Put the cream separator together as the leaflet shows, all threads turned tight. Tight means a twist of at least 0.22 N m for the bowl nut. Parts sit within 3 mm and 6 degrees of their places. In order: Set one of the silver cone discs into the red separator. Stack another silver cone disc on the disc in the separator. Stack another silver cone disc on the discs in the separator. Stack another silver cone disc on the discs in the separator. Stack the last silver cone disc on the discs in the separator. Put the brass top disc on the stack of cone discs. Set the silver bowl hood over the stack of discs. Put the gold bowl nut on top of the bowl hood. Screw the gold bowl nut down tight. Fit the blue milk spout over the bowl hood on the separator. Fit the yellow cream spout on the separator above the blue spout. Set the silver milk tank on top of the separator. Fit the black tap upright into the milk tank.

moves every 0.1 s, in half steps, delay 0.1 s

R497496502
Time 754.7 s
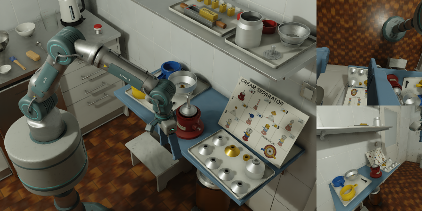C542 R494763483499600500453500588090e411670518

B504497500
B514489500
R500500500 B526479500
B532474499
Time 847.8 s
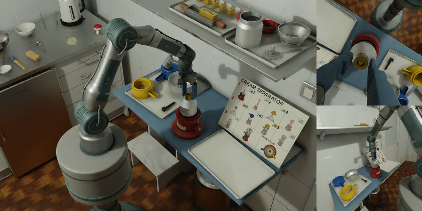C542 R520806607500600500415500553043e452689566

R497500479500388500500
R501498478500388500500
R504496479499388498500
R508496482499388498500
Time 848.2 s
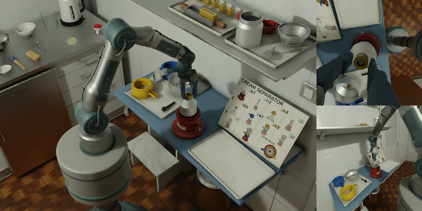C542 R519806602500600500404500471043e452688564

R511498484497388499500
R516498488497388499500
R518498492499390498500
R515498498500402500500
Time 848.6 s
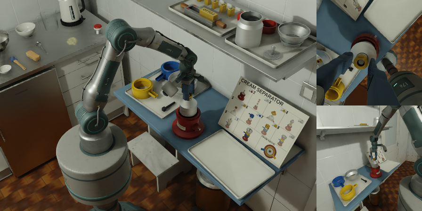C542 R522806599500600500460500408043e453688563

R511498503500420500481
R505498504499454498500
hold
R497496499
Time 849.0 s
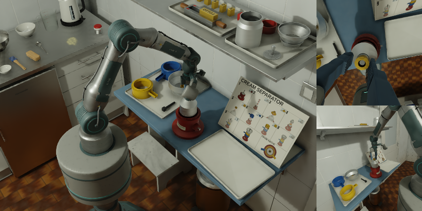C542 R525806599500600500517500402037e455690563

R497496499500506500500
R493496500500528500500
R488496500500558500500
R485496502500586500500
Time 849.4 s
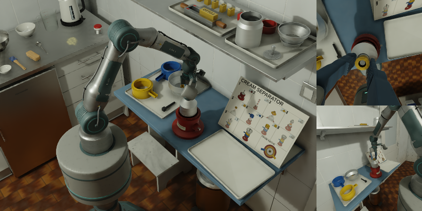C542 R525806599500600499509499400035e455689563

R482496506500602500500
R483496507503610501500
R485496511503612501500
R488496514503612501500
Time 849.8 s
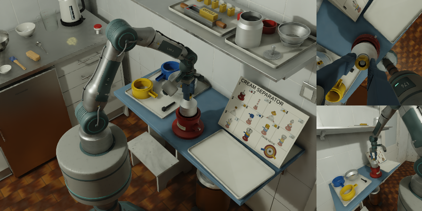C542 R522806600500600499439499421035e453689563

R490496515503612501500
R496496516503612501500
R498496517503612501500
R502496515503612501500
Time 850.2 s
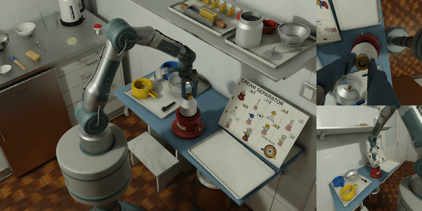C542 R520806603499600498400499494035e453689565

R506496515502612499500
R509496511502612499500
R511496510503612498500
R513496506502612499500
